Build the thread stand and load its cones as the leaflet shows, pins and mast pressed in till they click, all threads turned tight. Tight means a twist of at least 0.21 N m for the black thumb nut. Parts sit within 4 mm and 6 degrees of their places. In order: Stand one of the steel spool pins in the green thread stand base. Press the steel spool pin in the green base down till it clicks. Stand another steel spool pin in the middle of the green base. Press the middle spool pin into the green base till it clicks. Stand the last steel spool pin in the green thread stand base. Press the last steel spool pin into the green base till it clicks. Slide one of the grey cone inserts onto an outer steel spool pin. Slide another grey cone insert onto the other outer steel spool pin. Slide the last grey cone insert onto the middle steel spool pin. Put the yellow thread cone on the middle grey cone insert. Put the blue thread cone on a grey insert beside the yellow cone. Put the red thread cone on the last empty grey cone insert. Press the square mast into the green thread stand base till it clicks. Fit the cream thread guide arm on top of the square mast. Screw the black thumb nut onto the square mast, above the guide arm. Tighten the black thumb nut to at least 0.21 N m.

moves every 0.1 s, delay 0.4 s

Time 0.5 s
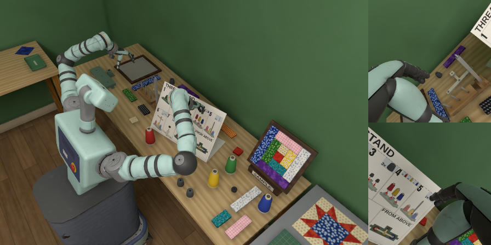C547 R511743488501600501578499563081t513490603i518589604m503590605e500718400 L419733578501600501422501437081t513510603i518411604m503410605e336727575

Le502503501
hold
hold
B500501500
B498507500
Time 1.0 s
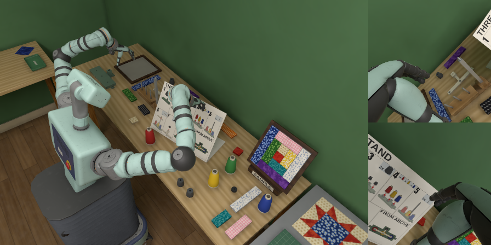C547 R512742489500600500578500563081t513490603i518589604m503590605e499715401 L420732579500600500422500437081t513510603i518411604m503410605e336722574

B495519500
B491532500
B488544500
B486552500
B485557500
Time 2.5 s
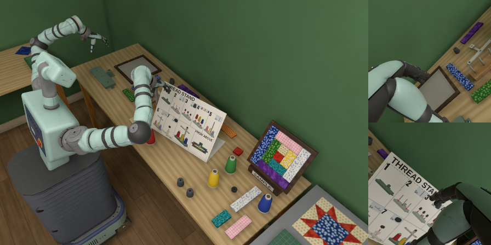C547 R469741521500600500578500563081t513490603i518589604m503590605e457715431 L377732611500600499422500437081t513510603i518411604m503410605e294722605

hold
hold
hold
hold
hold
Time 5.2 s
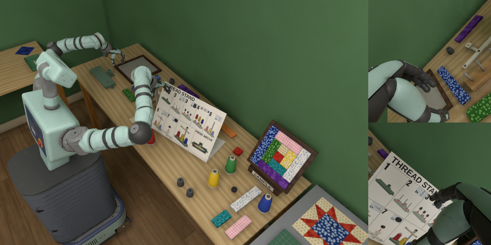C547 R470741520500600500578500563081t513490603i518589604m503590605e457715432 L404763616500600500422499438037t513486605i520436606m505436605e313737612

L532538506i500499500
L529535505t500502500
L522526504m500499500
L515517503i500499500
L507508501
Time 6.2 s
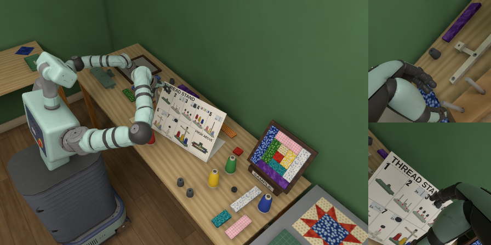C547 R470741520500600500578500563081t513490603i518589604m503590605e457715432 L430795621500600500422500438034t513484604i520438605m505438605e337757609

R498498499 L499498500500500500500
R498497499
hold
hold
L499499499
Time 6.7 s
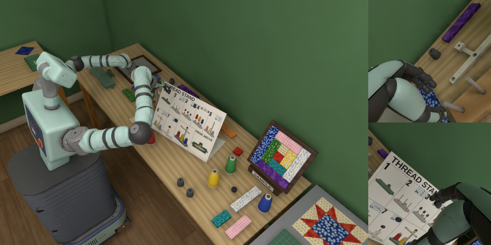C547 R470741519500600500578500563081t513490603i518589604m503590605e457714432 L430795621500600500421500439034t513484604i520438605m505438605e336757609

L499501499t500497500i500503500m500503500
L498510499t500495500i500505500m500505500
L497520499i500505500m500505500
L498526499t500496500i500505500m500504500
L499528499t500499500i500501500m500501500
L499524499t500495499i500503499m500502499
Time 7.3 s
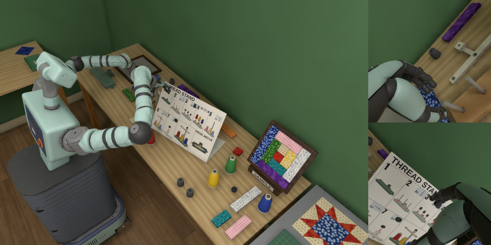C547 R469741519500600500578500563081t513490603i518589604m503590605e457714432 L430796621500600500421500438031t513483604i520439605m505439605e336758609

L499517499t500501500i500501500m501500500
L499509499t500497500i500503500m500502500
Lt500500501i500500501m500501500
Lt500497500i500501500
L499498499t499500500i500499500
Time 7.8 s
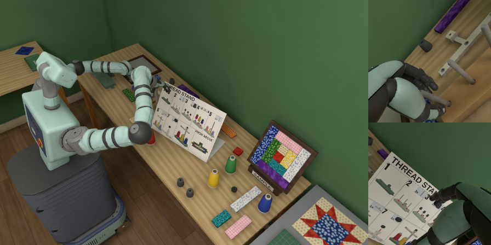C547 R469741520500600500578500563081t513490603i518589604m503590605e457714432 L430810621500600500421500438020t513477604i520445605m505444605e336765607

hold
Lt500501500
L499497499
L498496499
hold
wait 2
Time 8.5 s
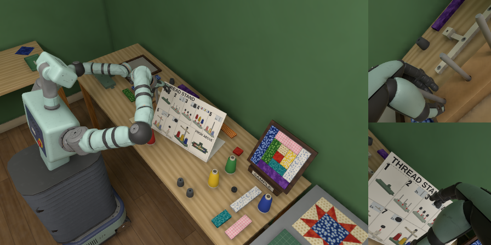C547 R469741519500600500578500563081t513490603i518589604m503590605e457714432 L430812621500600500421500438019t512476604i520445606m505445605e336765607

Lt500495500i500506500m500504501
hold
Li500506500m500505500
Lt500496500i500506500m500506500
Lt500496500i500506500m500506500
Lt500496500i500507500m500505500
Lt500496500m500506499
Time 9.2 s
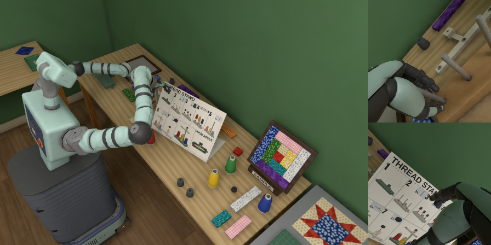C547 R469741519500600500578500563081t513490603i518589604m503590605e457714432 L429811621500600500421500438011t513473604i520450606m505448606e335765607

Lt500498499i499503499m500502499
Lt501494498i499503499m500502499
Lt501495498i499502499
hold
hold
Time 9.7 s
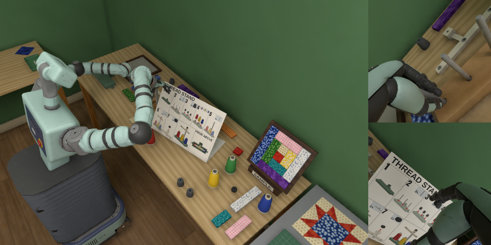C547 R469741519500600500578500563081t513490603i518589604m503590605e457714432 L429811621500600500421500438001t513470605i521457606m506455606e335765607

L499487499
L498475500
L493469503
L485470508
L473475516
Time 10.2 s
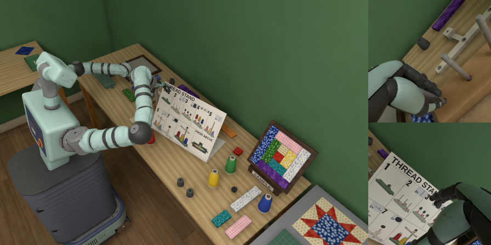C547 R469741519500600500578500563081t513490603i518589604m503590605e457714432 L429811621500600500421500438001t513469604i520456606m506455606e335764608

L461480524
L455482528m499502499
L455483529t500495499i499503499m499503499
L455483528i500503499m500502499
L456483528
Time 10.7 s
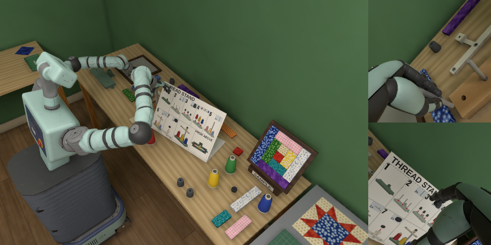C547 R470741519500600500578500563081t513490603i518589604m503590605e457714432 L421797626500600500421500438000t513469604i520456606m506455606e325757611

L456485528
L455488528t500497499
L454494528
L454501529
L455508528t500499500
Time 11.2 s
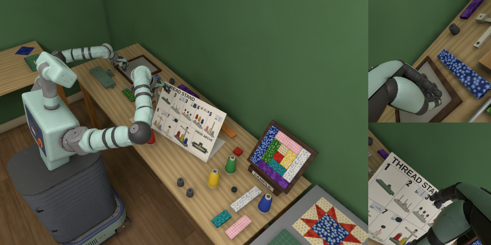C547 R469741520500600500578500563081t513490603i518589604m503590605e457714432 L399789641500600500421500439000t513466604i520458605m505458604e307750612

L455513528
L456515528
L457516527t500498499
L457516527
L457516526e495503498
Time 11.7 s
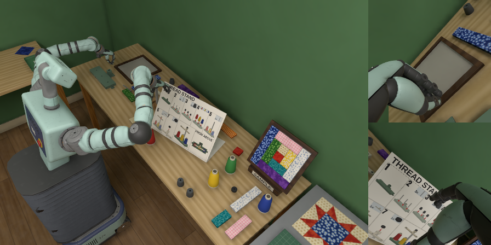C547 R469741520500600500578500563081t513490603i518589604m503590605e457714432 L372789659500600500421500439000t513466604i520459605m505458604e288743607

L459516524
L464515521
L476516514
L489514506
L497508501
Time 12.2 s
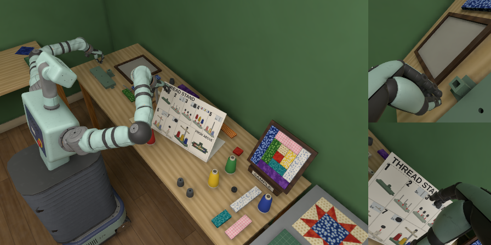C547 R469741520500600500578500563081t513490603i518589604m503590605e457714432 L351798673501600499421500438000t513466604i520459605m505458604e283744605

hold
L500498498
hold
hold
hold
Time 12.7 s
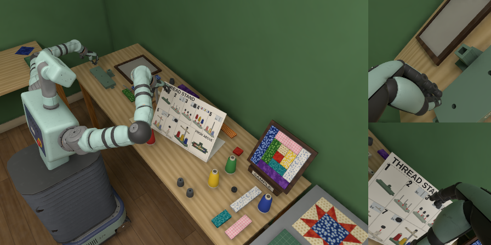C547 R469741520500600500578500563081t513490603i518589604m503590605e457714431 L340806680500600500421500438000t513466604i520459605m505458604e283749605

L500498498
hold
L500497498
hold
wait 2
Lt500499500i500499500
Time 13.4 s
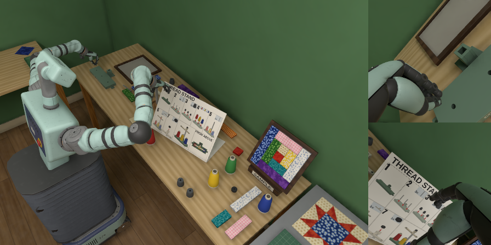C547 R469741520500600500578500563081t513490603i518589604m503590605e457714432 L340806680500600500421500438000t513466604i520459605m505458604e283749605

Lt500509502i501488503m499504496
Lt499524503i499472503m498510480
Lt499535501i495461500m499508466
Lt500535498i493466497m501502468
Li494478496m501496479
Lt501513497i496490497m501497491
Lm500498496
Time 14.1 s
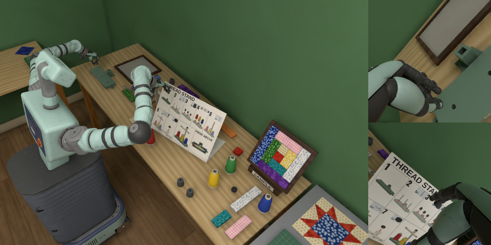C547 R469741520500600500578500563081t513490603i518589604m503590605e457714432 L340806680500600500421500438014t512480606i521440608m504466591e283749605

hold
hold
L509497491t500492500i500505501
L520496483500499500500t500487497i500510498
L531495475t500485490i500511495
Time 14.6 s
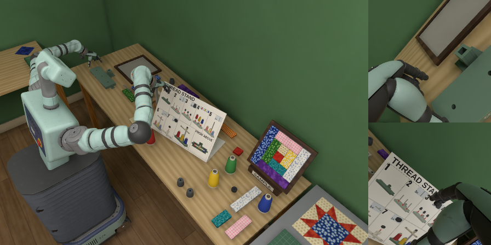C547 R469741520500600500578500563081t513490603i518589604m503590605e457714432 L340806680500600500421500438060t513510603i513411604m505464563e283749605

L538494470500498500500t500487488i500512488
L541495468t500490490i500511489
L541495468500499499500t500490495i500510492
L541498468500498499500t500500499i500499500
L540502468500498500500t500497499i500504498m500500498
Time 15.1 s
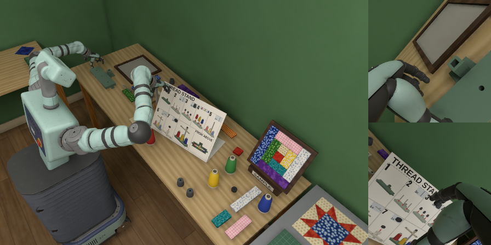C547 R469741520500600500578500563081t513490603i518589604m503590605e457714432 L350805672500600500422500437039t513495598i513424601m505463562e283745605

L540506469500498500500i500502499m501500500
L540509469i500505498m500500499
L539512469499498500500t500497499m500500498
L538514470t501500500i500502500m500500501
L535513472500499499500t500501500m500500501
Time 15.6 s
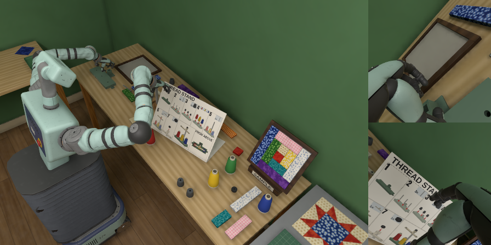C547 R469741520500600500578500563081t513490603i518589604m503590605e457714432 L372806655500600500424500435026t513487591i513434592m505463562e290749608

L532512475500499499500t500499500i500503500m500500499
L524508481t500501500i500501500m500500501
L516505486500499500500t500498500i500503500m500500499
L507502492t500499500i500499500m500500501
Lt500499500m500500501
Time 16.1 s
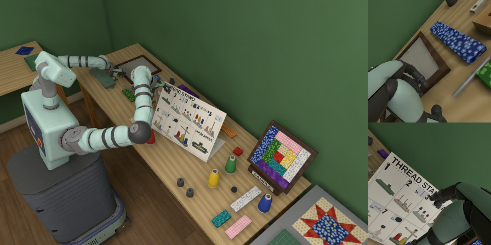C547 R469741520500600500578500563081t513490603i518589604m503590605e457714432 L393813640500600500426500433022t514485590i514437591m505463562e304760610

hold
L499498500
hold
hold
hold
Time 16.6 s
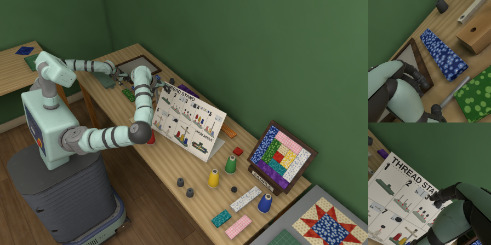C547 R469741520500600500578500563081t513490603i518589604m503590605e457714431 L399816635500600500427500432020t513483590i514438591m505463562e308763610

L499499500
hold
hold
hold
L500507500500498500500t501495500i501505500
L500515500500496500500
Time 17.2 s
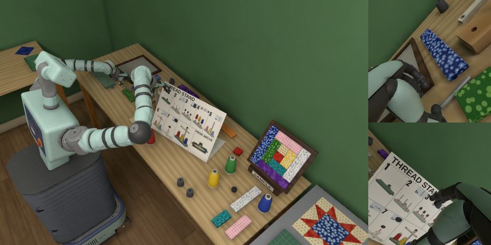C547 R469741520500600500578500563081t513490603i518589604m503590605e457714431 L399816635500600500427500432020t513483590i514438591m505463562e308763610

L500517500501495500500
L501516500501496500500i500503500
L500514500t500499500
L499511499t500498500
L499505499t500501500i500502500m500500499
Lt500499499i500503499m500500497
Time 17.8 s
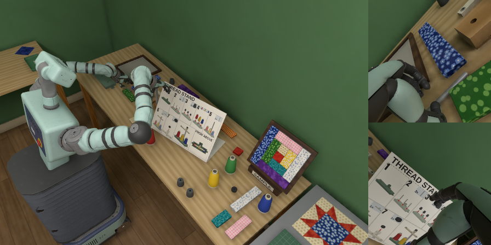C547 R469741520500600500578500563081t513490603i518589604m503590605e457714431 L400823636500600500431500428013t514479590i515443591m505463562e310767609

hold
Lt500498500i500503500m500500497
Lt500497500i500503500m500500497
Lt500496499i500504499
Lt501496499i501504499m500500497
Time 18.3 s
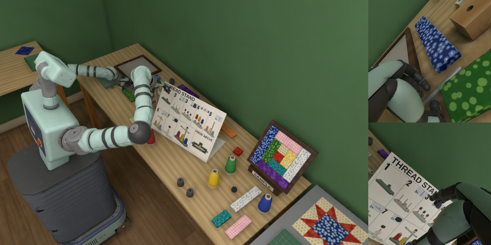C547 R469741519500600500578500563081t513490603i518589604m503590605e457714431 L400827636500600500431500427010t514478590i515446590m505463561e310769609

Lt501496499i501504499
Lm500500497
Lt500497500i500502500
Li500502500
L499498499499500499500t500497500i500503500m500499499
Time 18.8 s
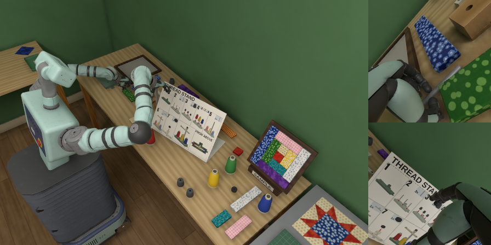C547 R469741520500600500578500563081t513490603i518589604m503590605e457714431 L400827636500600500431500427004t515473589i516451589m505463556e310769609

L500498500497500496500m500499499
L500498500494500493500t500497499i500503500
L499498500490501490500t500496499i500504499
L499498500488501487500i501504499
L499498500487500486500e490499501
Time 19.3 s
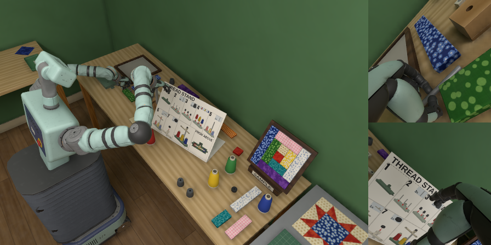C547 R469741519500600500578500563081t513490603i518589604m503590605e457714431 L400827636502600498431500427000t515470589i516453590m505463553e310769609

L498498500487500486500t501496498i501505498
L499498500487500486500t501495498
L499498500486500486500
L499498499486500486500t500497499i500503498
L499498499487500486500
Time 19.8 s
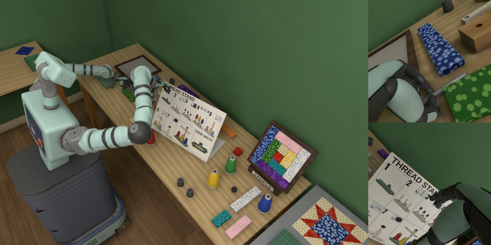C547 R469741519500600500578500563081t513490603i518589604m503590605e457715432 L400826635524594476431500428000t515470590i516454591m505462553e304769609

L499499499487500486500m500500501
L499499499487500486500
L500499499488500486500t501497499
L500499499489500487500
L499498499492500490500t501496498i501504498
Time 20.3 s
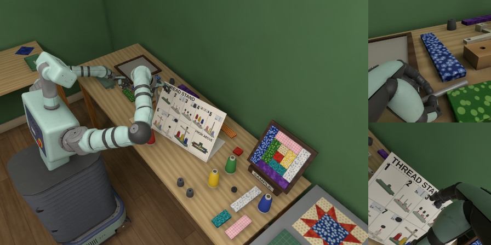C547 R469741520500600500578500563081t513490603i518589604m503590605e457714432 L401826635547576454431499428000t514470590i516454591m505462553e300776606

L499499498494500494500t501495498i501505498
L499500498497500497500m500500499
L500501498499500499500i501505497
hold
hold
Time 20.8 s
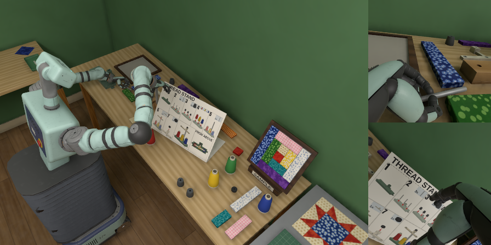C547 R469741519500600500578500563081t513490603i518589604m503590605e457714432 L401824635560555443431500428000t514470590i516454591m505462553e301787601

L500491498503500504500
L500482498506500507500
L499473499509500510500
L495468501511500512500
L487469507512500513500
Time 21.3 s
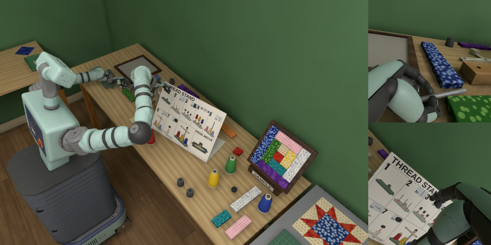C547 R469741520500600500578500563081t513490603i518589604m503590605e457714432 L401824635559557443431500428000t515470590i516454591m505462552e300785601

L479473514513499514500
L475475517513499514500
L474476517512500514500
L475476517512499514500
L475476516512499514500
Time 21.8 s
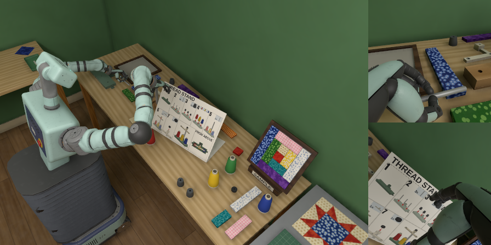C547 R469741519500600500578500563081t513490603i518589604m503590605e457714432 L396810639545579458432500427000t515470590i516454591m505462552e294763608

L475476516512499515500
L476477516512499514500
L475479517513500514500
L474482517513500514500
L474488517512499514500
